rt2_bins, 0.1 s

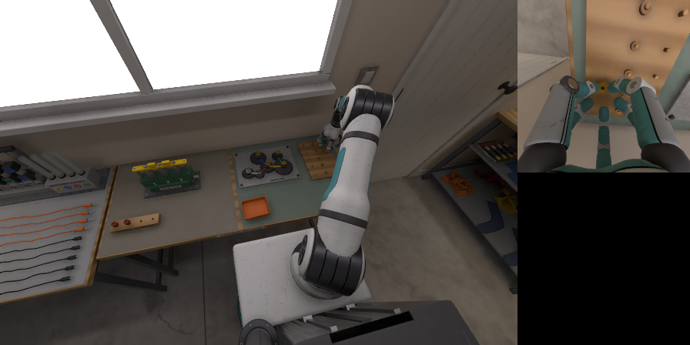R 629 -338 60, 0 0 -100, 74 67 0, 35, tips 0 -25 146, 24 -8 146, 15 20 146, -15 21 147, -24 -8 147. Base. Head -12 56. Camera 13 170 854, 55 -12 -83, -21 -98 0

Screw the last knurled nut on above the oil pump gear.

0 129 127 121 128 128 128 199 128 128 128 128 128 128 128 128 128 128 128 128 128 128 128 128 128 128 128 128
